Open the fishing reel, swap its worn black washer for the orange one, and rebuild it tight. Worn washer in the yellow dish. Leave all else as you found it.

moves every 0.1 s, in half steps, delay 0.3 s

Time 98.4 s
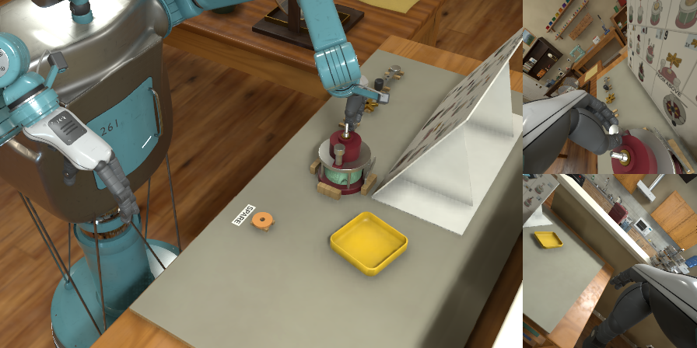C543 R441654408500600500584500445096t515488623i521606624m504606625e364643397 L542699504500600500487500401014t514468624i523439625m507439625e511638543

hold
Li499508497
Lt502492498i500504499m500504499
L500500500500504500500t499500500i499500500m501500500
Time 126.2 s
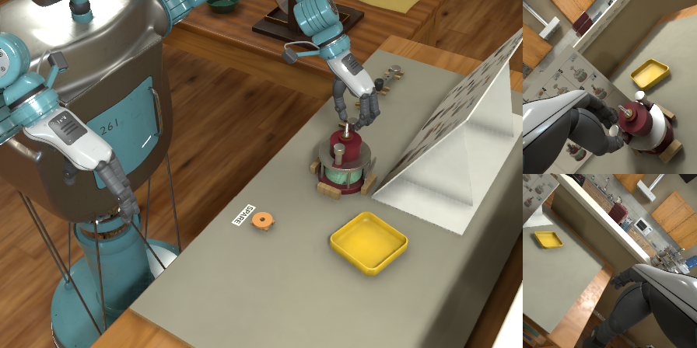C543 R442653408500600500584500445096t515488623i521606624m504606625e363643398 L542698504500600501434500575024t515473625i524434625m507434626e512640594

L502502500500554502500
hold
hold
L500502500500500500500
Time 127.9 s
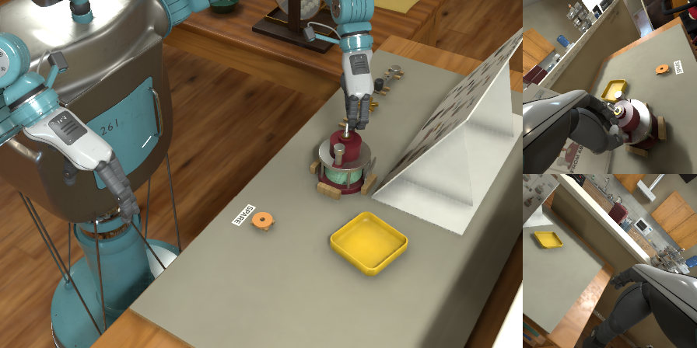C543 R442653408500600500584500445096t515488623i521606624m504606625e363643398 L543698504500600500480500598017t515471625i524440626m507438626e514649595

L500500498500408500500t502483495i498508498m500510496
L500500498500406500500t502481494i498509497m500511496e504462452
L500500498500402500500m499511495
L500500498500400500500t503480493
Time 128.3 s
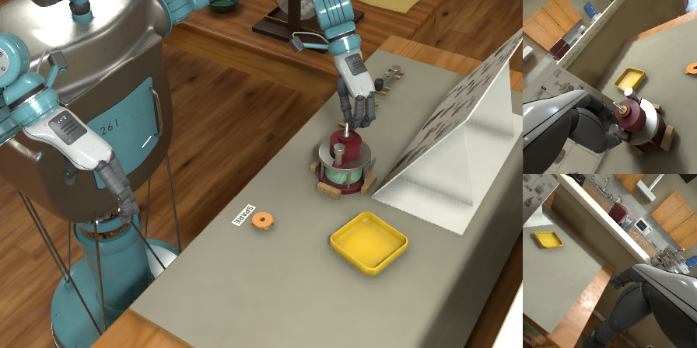C543 R442653408500600500584500445096t515488623i521606624m504606625e363643398 L542698505500600500435500576014t515467624i525439625m506439626e514644594

L500500498500398500500e506474406
L500500498500398500500
L500500498500398500500e496482403
L500500498500398500500
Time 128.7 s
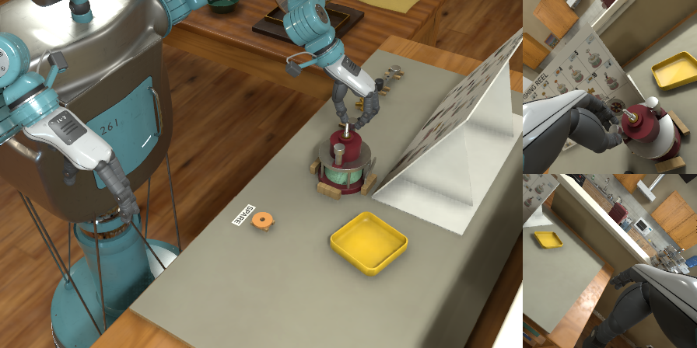C543 R442653408500600500584500445096t515488623i521606624m504606625e363643398 L542698504500600500401500515013t514468624i524440625m506439625e515637578

L500500498502398500500
L500500500502398500500e487504412
L500500500500398500500e482500423
L500500500500400500500e481506425
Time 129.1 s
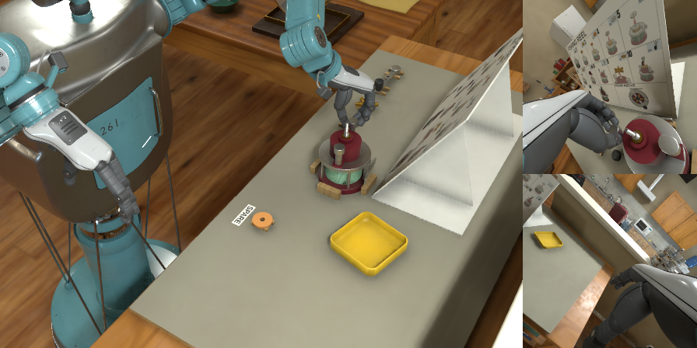C543 R441653408500600500584500445096t515488623i521606624m504606625e363643398 L542698504500600500417500444013t514468624i524440625m506439625e515636559

L500500500500400502500e486520434
L500498498500422500500
L500494500500462500500
L500492500500490500500
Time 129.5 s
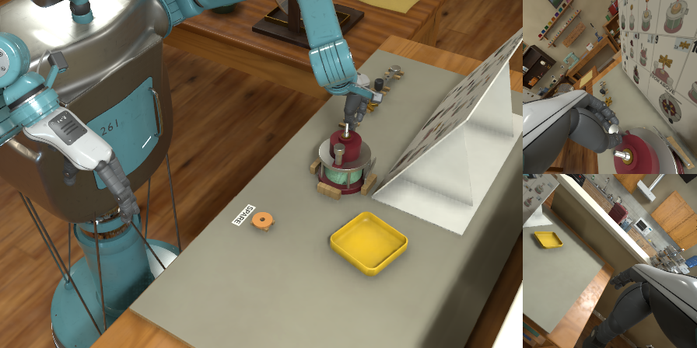C543 R441653408500600500584500445096t515488623i521606624m504606625e363643398 L543698504500600500477500403013t515467624i524439625m506439625e511638543

Lt502483495m500508497
Lt502486496i498507498m500507497
hold
hold
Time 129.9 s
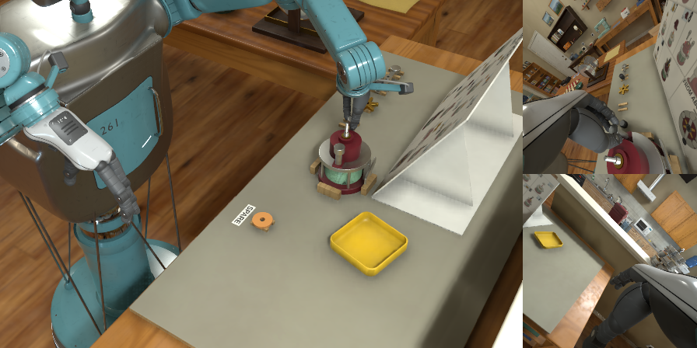C543 R442653408500600500584500445096t515488623i521606624m504606625e363643398 L543697504500600500504500400013t515467624i524439625m506439625e511640541

L500488500t501487496i499506498m500506498
L502476502500506500500t501488496e494482503
L508476513500532500500t501489497i499505498e497468524
L517484524500560500500m500506498e505466553
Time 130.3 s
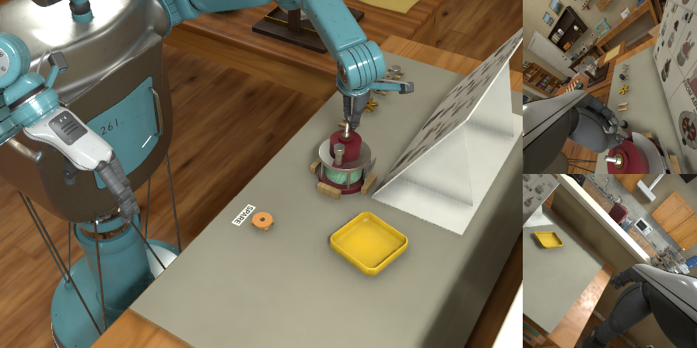C543 R442653408500600500584500445096t515488623i521606624m504606625e363643398 L543697504500600500503500400014t515468625i524439625m506439626e511639541

L524490533500576500500e509466574
L528498536500584500500e507468586
L526510536500586500500t501487496i499506498m500507497
L522522531500586500500
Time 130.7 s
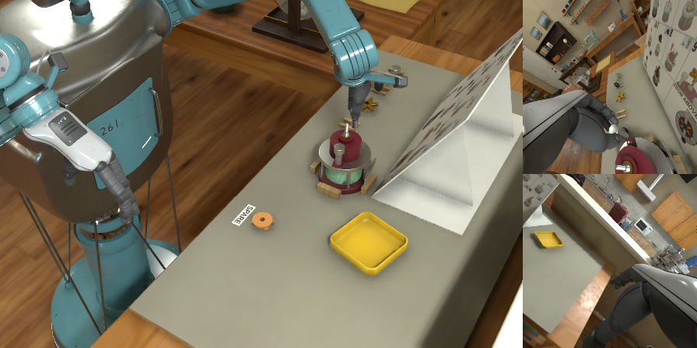C543 R442653408500600500584500445096t515488623i521606624m504606625e363643398 L545693507500600500474500403014t515468625i524439625m506439626e511633550

L517532524500586500500
L512538518500586500500e514534595
L509542511500586500500e510540596
L507546509498586502500e506552592
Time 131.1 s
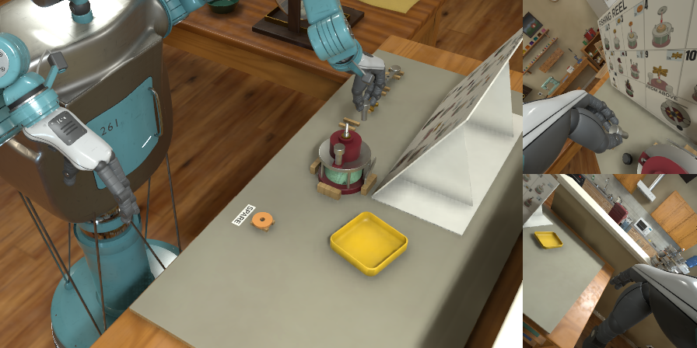C543 R442653408500600500584500445096t515488623i521606624m504606625e363643398 L550696514500600501422500438014t515468624i524439625m506439626e513631570

L503546506500586502500e503560587
L501546504500586500500e496556580
L502546500498586500500e489542569
L500546500498578500500
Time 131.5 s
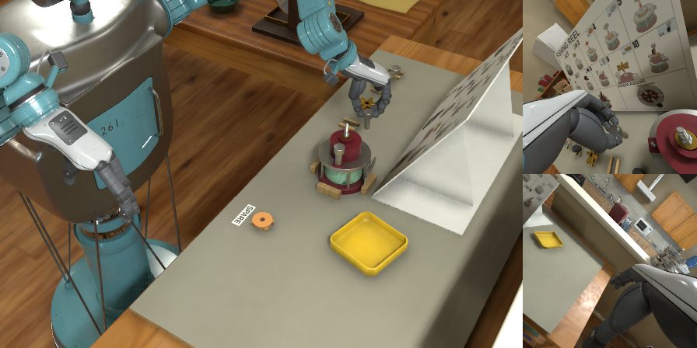C543 R442653408500600500584500445096t515488623i521606624m504606625e363643398 L552705517500600500400500496014t515468624i524439625m506439626e515642589

L502540500498548500500
Re498500500 L502536502500518502500e502532512
L500522500
hold
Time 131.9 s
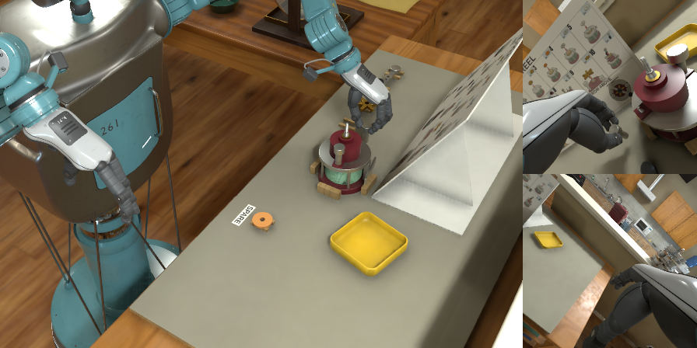C543 R442653408500600500584500445096t515488623i521606624m504606625e363643398 L552714517501600500415501552014t515468624i524439625m506439626e513650599

hold
Lt501491498i499505499m500505498
Lt500497499i500502499m500502499
Lt500501500i500499500m500499500
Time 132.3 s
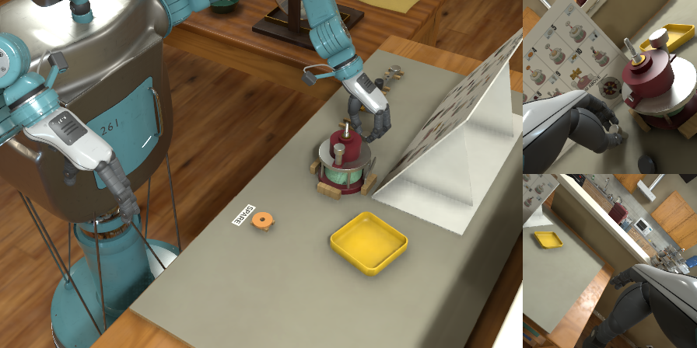C543 R442653408500600500584500445096t515488623i521606624m504606625e363643398 L552718517500600500417500555014t515468624i524439625m506439626e513652600

L502498500t500501500i500498500m500499500
L502484500t500501500i500498500m500498500
L500466500t500502500i500497500m500497500
L498448500t500506500i500495500m500493500
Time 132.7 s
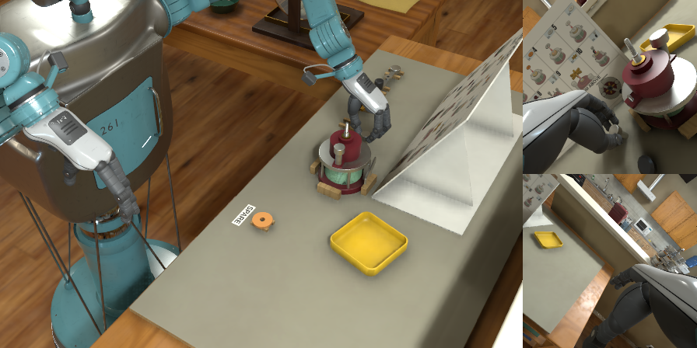C543 R442653408500600500584500445096t515488623i521606624m504606625e363643398 L552718517500600500416500555017t515470625i525438625m506438626e513652600

L498436498500504500500t500508499i500491500m500491499
L499434496500526500500i499494500
L497438494500550500500t501504500
L493442489500568500500m500499500
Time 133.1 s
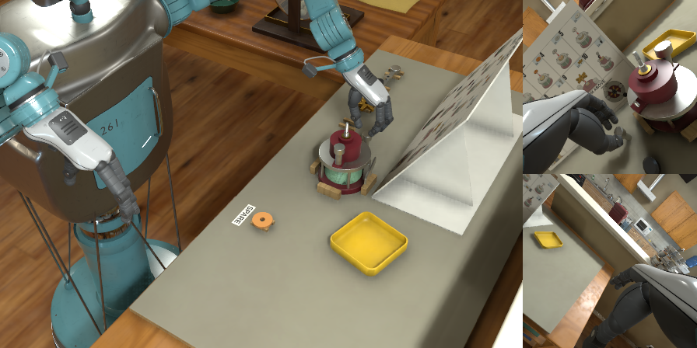C543 R442653408500600500584500445096t515488623i521606624m504606625e363643398 L552710517500600500417500555025t514473625i525434625m506433626e512650601

L492442483500578500500
L487448476500582500500e509492477
L482456469500584500500i500499500e515492462
L477466461500586500500e521498446
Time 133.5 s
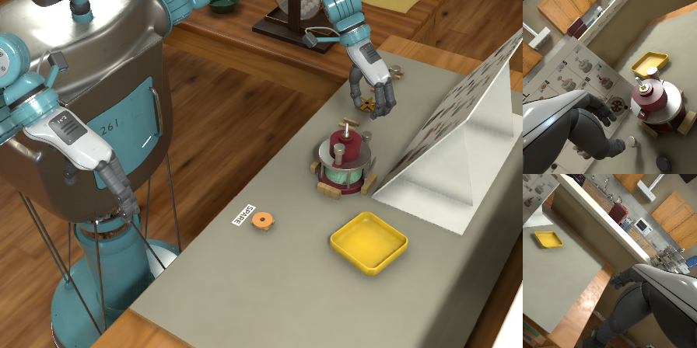C543 R442653408500600500584500445096t515488623i521606624m504606625e363643398 L551696515500600500443500582036t515479624i524429625m506428625e511648602

L476478453500586500500e525500429
L472488448500584500500
L470496448500584500500
L470502448500584500500
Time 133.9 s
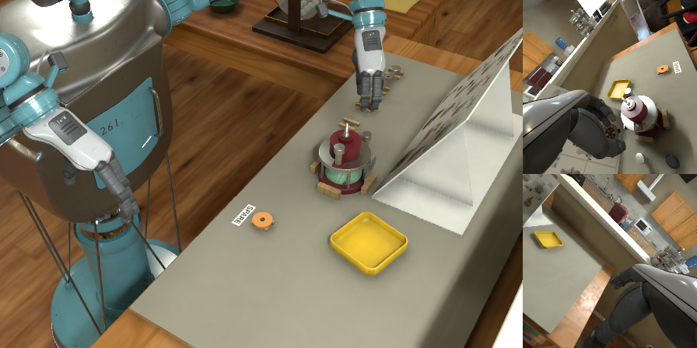C543 R442653408500600500584500445096t515488623i521606624m504606625e363643398 L547688508500600500501500600036t515479625i524428625m506428625e515647591

L472502448500584500500
L470502448500584500500e496502372
L470502450500582500500e483498365
L476506454500576498500
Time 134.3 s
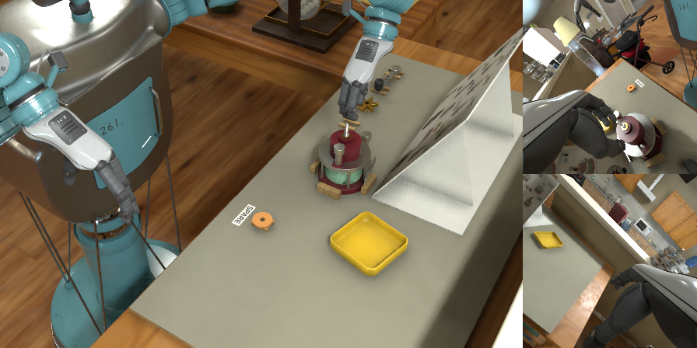C543 R442653408500600500584500445096t515488623i521606624m504606625e363643398 L541687497500600500559500581036t515479625i524428625m506428625e519650569

L481510463500566498500
L488508480500542498500
L497504494
hold
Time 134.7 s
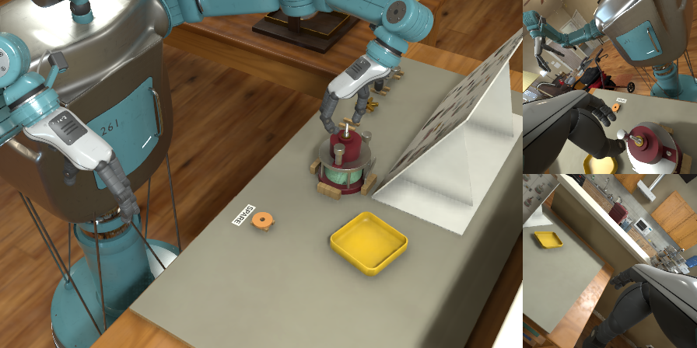C543 R442653408500600500584500445096t515488623i521606624m504606625e363643398 L535688487500600499594501535036t515479625i524428625m506428625e514651541

hold
L500500500
hold
hold
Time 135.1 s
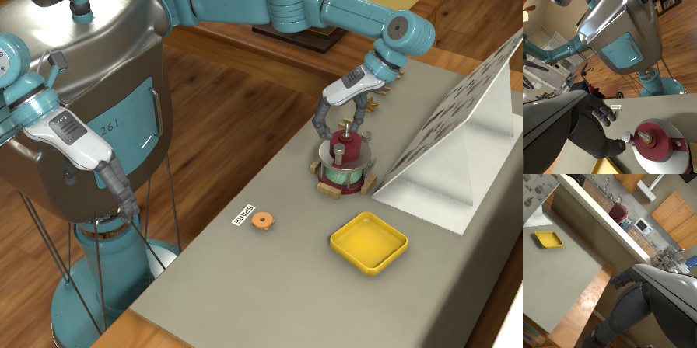C543 R442653408500600500584500445096t515488623i521606624m504606625e363643398 L534688485500600499597500523036t515479625i524428625m506428625e513651537

L502514500t500497500i500502500m500502500
L502530500502500500500t500494500i500504500m500505500
L502544500
L500548500t500495500i500504500m500505500
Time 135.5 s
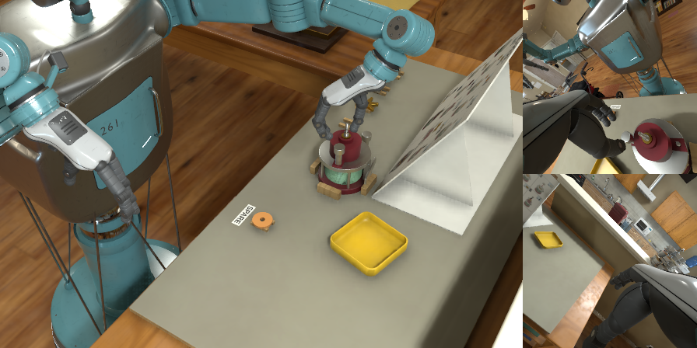C543 R442653408500600500584500445096t515488623i521606624m504606625e363643398 L534689485500600499597500524036t515479625i524428625m506428625e513651538

L500536500t500495500i500504500m500505500
L500520500m500505500
Lt500496500i500504500m500505500
Lt500495500i500504500m500505500
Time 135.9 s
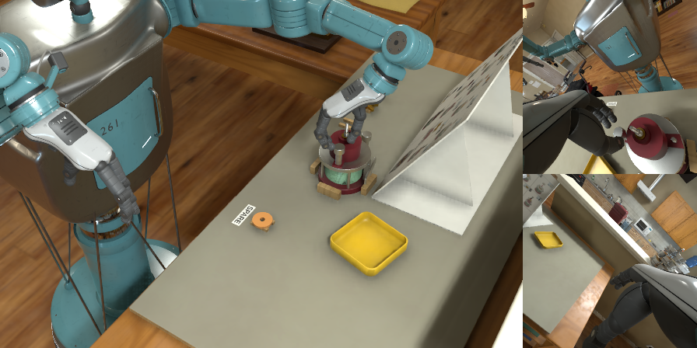C543 R442653408500600500584500445096t515488623i521606624m504606625e363643398 L534698485500600500597500524024t515472625i524433625m506433625e514656539

Lt499500500i500504500m501500500
Li500504500m500499499
Lt500495499i500501500m500503499
L500502500500498500500t501487497i499503499m499507498
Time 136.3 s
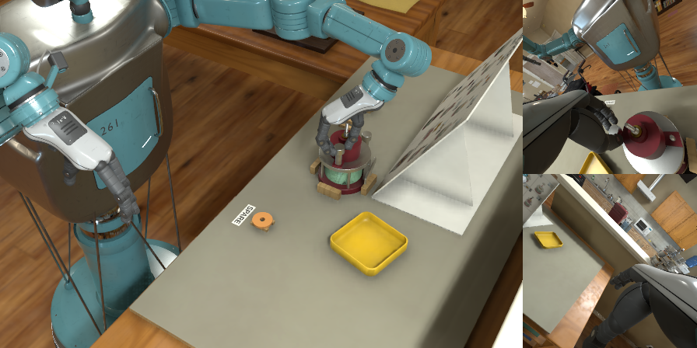C543 R442653408500600500584500445096t515488623i521606624m504606625e363643398 L535699485500600500597500524017t515469625i524437625m506438626e515656540

L500500500500490500500t502483495i499505498m499509497
L500500500500480502500e510494530
L500500500500468502500t501485495i499506498m500508497
L500500500500454500500
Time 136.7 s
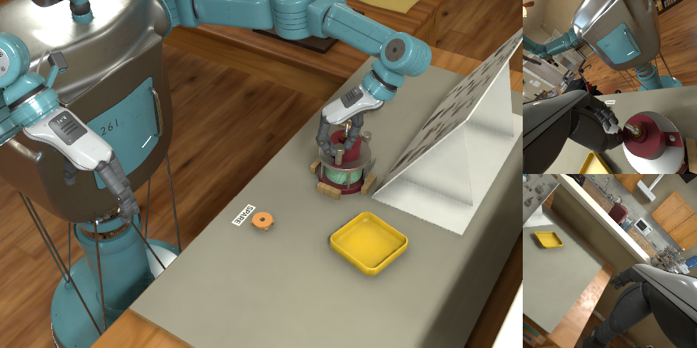C543 R442653408500600500584500445096t515488623i521606624m504606625e363643398 L535699485500600500596500527015t515468625i524438625m506438625e515656541

L500500500500430498500t501484495
L500500502498406500500e519486619
L500500502498396500500m500509497
L500500500498396500500t502482494i499507498
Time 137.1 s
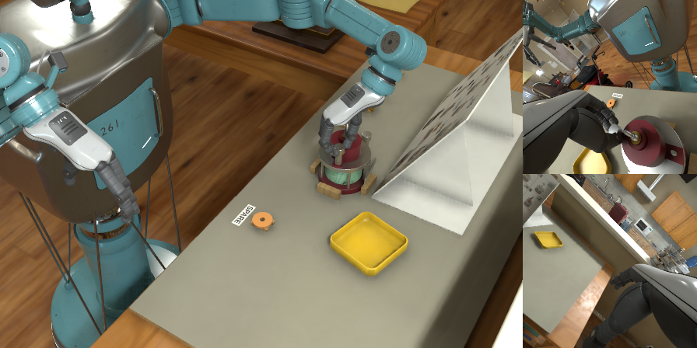C543 R442653408500600500584500445096t515488623i521606624m504606625e363643398 L535699485500600501582499558014t515467624i524438625m506438625e519655555

L500500500498400500500t502480493i499509497m499511496e490460575
Re500500500 L500500500498406502500e481440552
L500500500498414502500t502480493i498508497
L500500500498418502500
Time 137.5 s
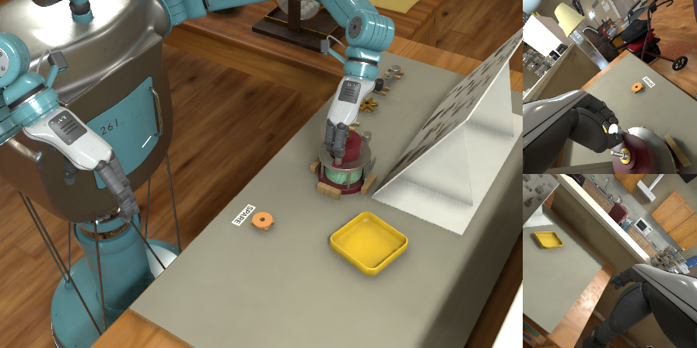C543 R442653408500600500584500445096t515488623i521606624m504606625e363643398 L534699485501600501520499598014t515467624i524439625m507438626e519649575

L500500500500420500500e475432489
L500500500500420500500e482452480
L500500498500418500500e497488473
L500500498500412502500
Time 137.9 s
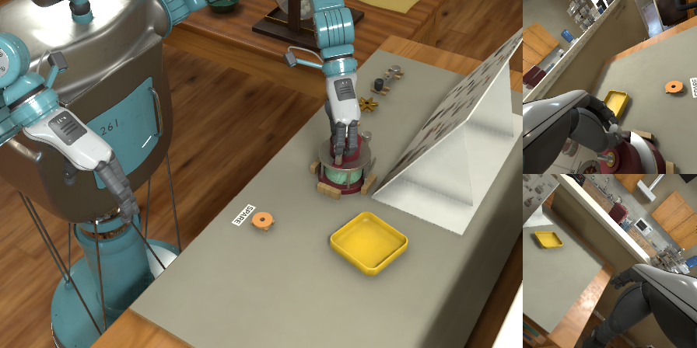C543 R442653408500600500584500445096t515488623i521606624m504606625e363643398 L534699485500600500461500592013t515467624i524439625m506439626e514635578

L500500498500404502500
L500500498500396500500
L502500498500394498500
L502500500500394500500
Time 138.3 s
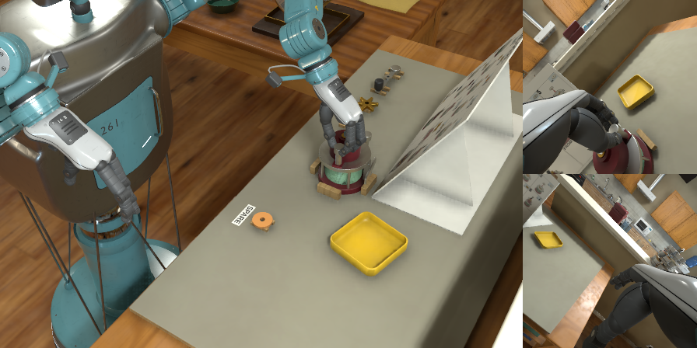C543 R442653408500600500584500445096t515488623i521606624m504606625e363643398 L534699485499600500414499551013t515467624i524438625m506439626e513631569

L502500500500392500500e476500404
L500500500500408500500
L500500500500450498500
L500500500500484500500
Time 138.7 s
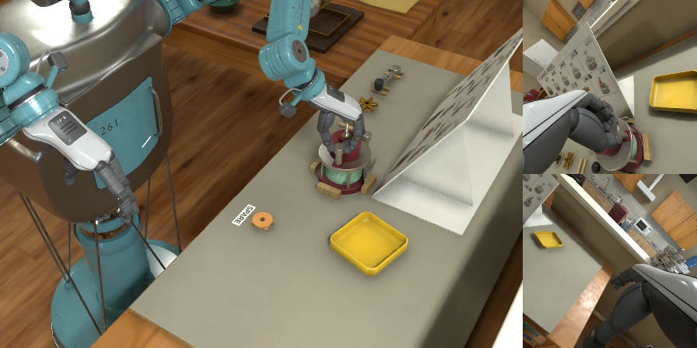C543 R441653408500600500584500445096t515488623i521606624m504606625e363643398 L534699485500600500403500476013t515467624i524439625m506439626e509629549

hold
hold
L500500500500504500500t501488496i499505498m500506497
L500500500500512500500t500498500i500501500m500501500
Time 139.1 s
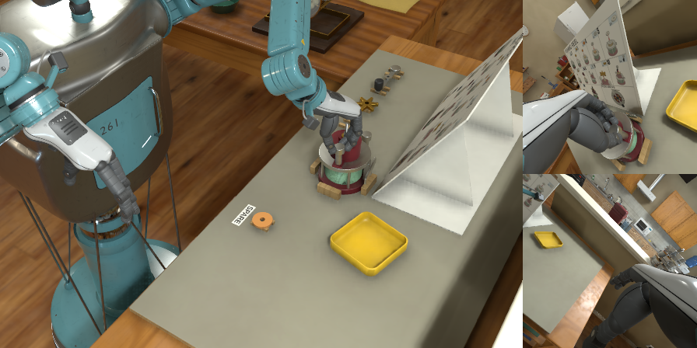C543 R442653408500600500584500445096t515488623i521606624m504606625e363643398 L534699485500600500411500454013t515467624i524439625m506439626e508630543

L502498500500550500500t500501500i500499500m500499500
L502498500500590500500t500501500i500499500m500498500e518488579
L500498502500610500500t500501500i500498500m500498500
L498498502500614502500t500502500i500497500m500497500e524512608
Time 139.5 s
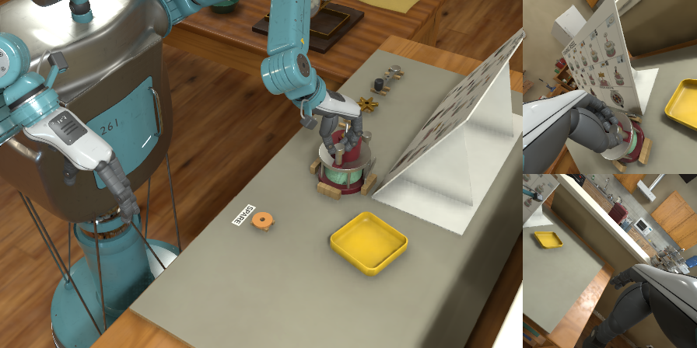C543 R442653408500600500584500445096t515488623i521606624m504606625e363643398 L534699485500600500405500469016t515469625i524438625m506438626e509630547

L500496500498616502500t499503499i500496500m500497500
L500496500498614500500i500498500m500497500e518536593
L502498502498604500500
L502498500498592502500t500501500
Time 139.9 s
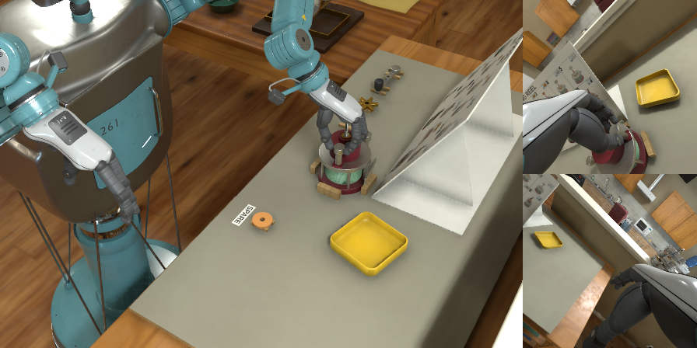C543 R442653408500600500584500445096t515488623i521606624m504606625e363643398 L534698485500600500412500548021t516471625i524435625m506435626e513632568

L502500500498586502500m501500499
L502500498498582500500e519560512
L502502498500582500500e521576493
L502504498500588500500e522588473
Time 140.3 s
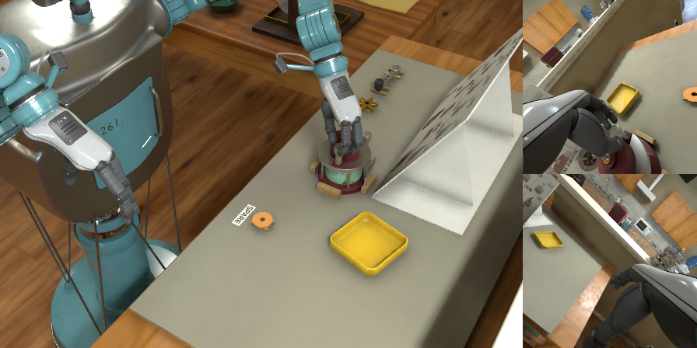C543 R442653408500600500584500445096t515488623i521606624m504606625e363643398 L534698485500600500464500593025t515473624i524434625m506434626e516641579

L502504500500600500500e515578449
L500506502500608500500
L502504500500612498500
L502504500500594500500
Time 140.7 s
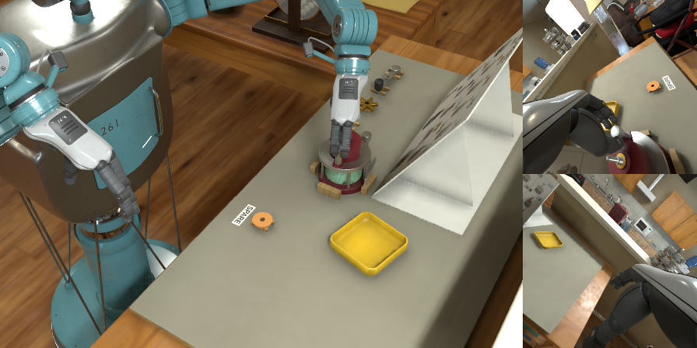C543 R442653408500600500584500445096t515488623i521606624m504606625e363643398 L534698485500600500527500596024t516473624i524434625m507434625e520657574

L498502498500552500500
hold
hold
hold
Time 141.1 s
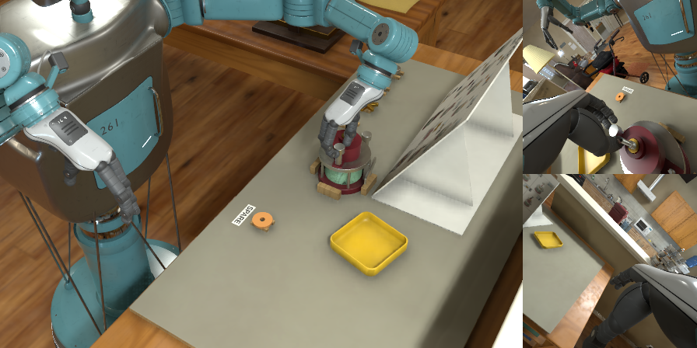C543 R442653408500600500584500445096t515488623i521606624m504606625e363643398 L534699485499600499579502562024t515473624i524434625m507434625e520661557

hold
hold
hold
Lt500495500i500503500m500504500
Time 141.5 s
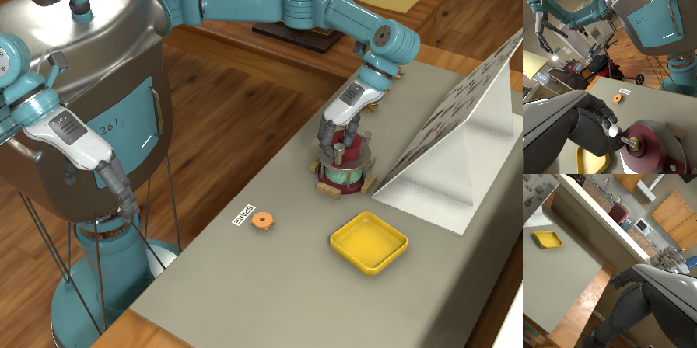C543 R442653408500600500584500445096t515488623i521606624m504606625e363643398 L534699485500600500579501561024t515473624i524434625m507434625e520661556

hold
Li500503500m500504500
L500500500500498500500t500501500i500503500m500504500
L500500500i500503501m500504501
L500500500500498500500i500504500m500499500
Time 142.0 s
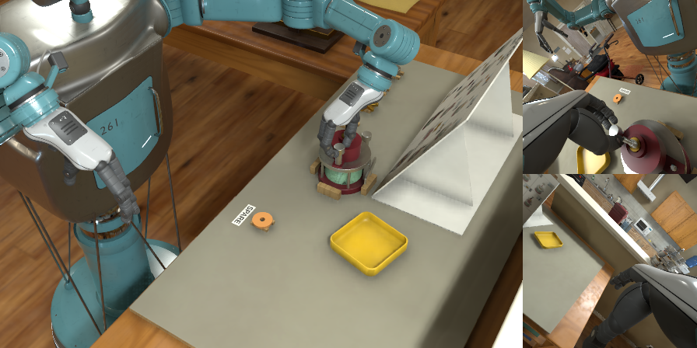C543 R442653408500600500584500445096t515488623i521606624m504606625e363643398 L534699485500600500579500561019t516470625i524436625m507437625e520661556

L502500500500494500500i500505500
L502500500500484500500t500499500i500502500m500501499
L502500502500448500500t500492498i499504499m500506499e508494560
L502502502500410500500t501487497i498506498m499509498
